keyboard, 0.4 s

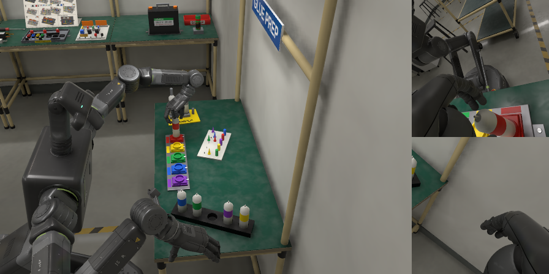R -35 875 638, 0 100 0, 98 0 20, 96, tips 15 -12 123, 21 106 124, 4 106 125, -13 107 122, -28 104 102. L -146 1015 1515, 0 100 -1, 86 0 52, 46, tips 17 -16 125, 24 -77 126, 6 -77 125, -10 -41 60, -22 -40 54. Base. Camera 1898, 0 60 80, 100 0 0

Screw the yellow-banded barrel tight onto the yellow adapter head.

L> d35 r36 s69 q11 z2 thumb -1 0 0 ring 0 2 3 little 0 0 3
